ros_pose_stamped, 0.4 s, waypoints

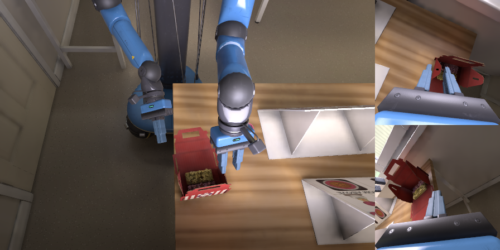R 530 -22 41, 90 20 -38, -4 -84 -53, 0. L 646 167 147, 48 9 -87, 25 -97 3, 30. Base. Camera 819 20 746, -44 6 -90, 1 100 6
right_pose: {position: {x: 0.5301, y: -0.0218, z: 0.0409}, orientation: {x: -0.813, y: 0.166, z: -0.510, w: 0.224}}
right_gripper: {position: 0.0000}
left_pose: {position: {x: 0.6460, y: 0.1671, z: 0.1472}, orientation: {x: -0.960, y: -0.124, z: -0.250, w: 0.014}}
left_gripper: {position: 0.0299}
base: {forward: 0.0000, left: 0.0000, turn_left: 0.000}

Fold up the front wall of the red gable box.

right_pose: {position: {x: 0.5298, y: -0.0218, z: 0.0411}, orientation: {x: -0.813, y: 0.166, z: -0.511, w: 0.224}}
left_pose: {position: {x: 0.6502, y: 0.1664, z: 0.1478}, orientation: {x: -0.964, y: -0.082, z: -0.251, w: 0.023}}
